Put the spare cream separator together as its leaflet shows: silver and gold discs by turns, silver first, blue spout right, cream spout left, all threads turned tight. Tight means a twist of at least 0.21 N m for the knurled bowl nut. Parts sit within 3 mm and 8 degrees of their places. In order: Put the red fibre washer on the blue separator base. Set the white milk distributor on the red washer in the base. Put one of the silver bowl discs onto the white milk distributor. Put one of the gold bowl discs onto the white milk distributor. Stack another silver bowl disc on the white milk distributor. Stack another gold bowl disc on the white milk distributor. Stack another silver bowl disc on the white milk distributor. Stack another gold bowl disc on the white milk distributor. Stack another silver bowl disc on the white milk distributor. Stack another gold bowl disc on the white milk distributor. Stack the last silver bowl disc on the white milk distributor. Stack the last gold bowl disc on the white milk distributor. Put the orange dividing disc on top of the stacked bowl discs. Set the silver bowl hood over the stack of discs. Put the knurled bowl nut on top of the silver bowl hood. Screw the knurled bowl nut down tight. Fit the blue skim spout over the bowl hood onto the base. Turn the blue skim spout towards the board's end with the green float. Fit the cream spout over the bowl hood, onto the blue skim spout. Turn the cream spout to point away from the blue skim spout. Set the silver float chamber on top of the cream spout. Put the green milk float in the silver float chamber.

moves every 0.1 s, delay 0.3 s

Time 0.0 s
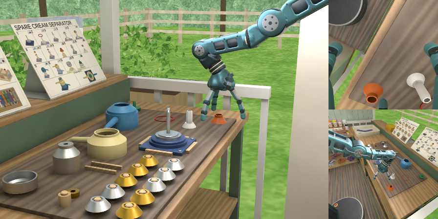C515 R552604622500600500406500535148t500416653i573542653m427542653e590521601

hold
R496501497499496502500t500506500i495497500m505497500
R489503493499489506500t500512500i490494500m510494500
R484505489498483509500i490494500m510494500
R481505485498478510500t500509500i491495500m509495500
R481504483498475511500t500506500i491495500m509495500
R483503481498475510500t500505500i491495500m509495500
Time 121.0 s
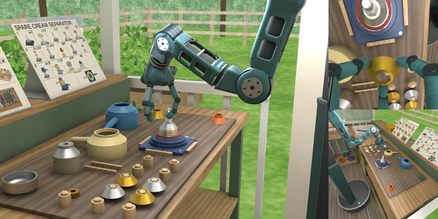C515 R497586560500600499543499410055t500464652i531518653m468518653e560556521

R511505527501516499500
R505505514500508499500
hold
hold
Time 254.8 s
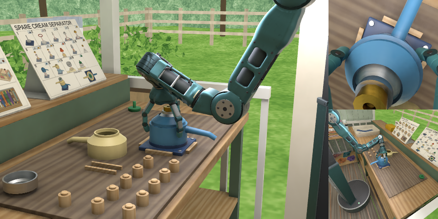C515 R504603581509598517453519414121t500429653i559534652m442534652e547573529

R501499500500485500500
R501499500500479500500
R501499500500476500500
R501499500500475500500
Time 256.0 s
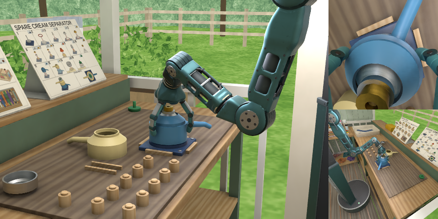C515 R505603581494598517533518407121t500429653i558534653m442534652e563579523

R500500501500490500500m512495501
R500501500500496500500
R500502500
Rm512495501
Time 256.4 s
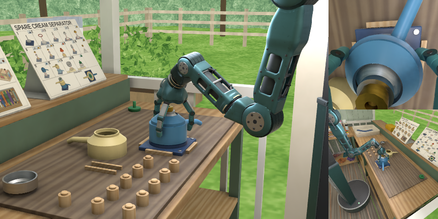C515 R505603581489598515559519421121t500429653i559534653m442534652e567580522

Rm512495501
Rm512495501
Rt500505500i492495501m511495501
Rt500502501i496498501m505498501
Rt500500501i501500500m499500500
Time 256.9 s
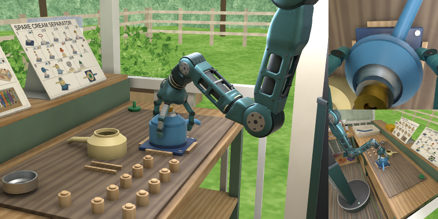C515 R505603581489598515560519422121t500429653i559534652m442534652e568580522

Rt500499500
Rt500499500i501501500m499501500
Rt500498500i502501500m498501500
Rt500497500i503502500m497502500
Rt500492499i508505500m491505500
Rt500492499i509505500m491505500
Rt500495500m493504500
Ri503502500
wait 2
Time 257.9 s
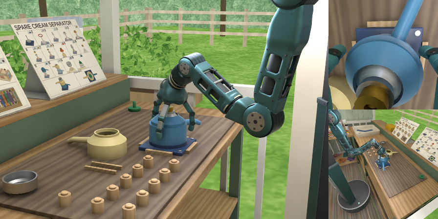C515 R505603581489598515560519422140t500420652i567539653m432539652e568580522

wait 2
R500499500500504500500
R499499500500511500500
R499500500500518500500
R499500500500523500500
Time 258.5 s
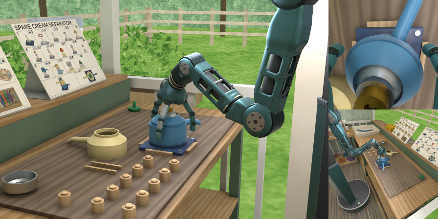C515 R505603581489598515559519422146t500419653i570541652m429541652e568580522

R499500499500522500500
R499500499501518500500
R499500500501511500500
hold
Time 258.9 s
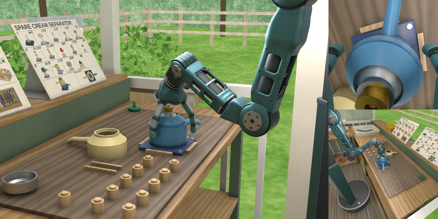C515 R505603581493598517535519408146t500419653i570541652m429541652e565579522

R500499500500501499500
hold
R500500500
Rm501499500
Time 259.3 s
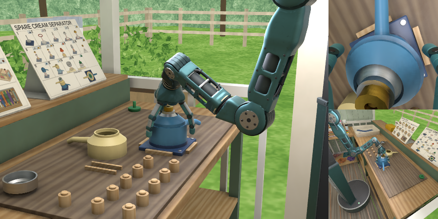C515 R505603581495598519523519405146t500419653i570541652m430541652e562579523

Rt500505499i496497500m505497500
Rt500505500
Ri496498500m504497500
Rt500503500i496498500m504497500
Ri496498500m504497500
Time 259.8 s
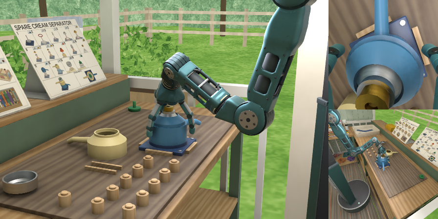C515 R505603581496598519522519404140t500421653i568539653m433539652e562578523

Rt500502500i496498500m504497500
Rt500503500i496498500m504497500
Rt500503500i496498500m505497500
Rt500504500i496498500m505497500
Rt500503500i496498500m500500501
Rt500501500i499500500m501499500
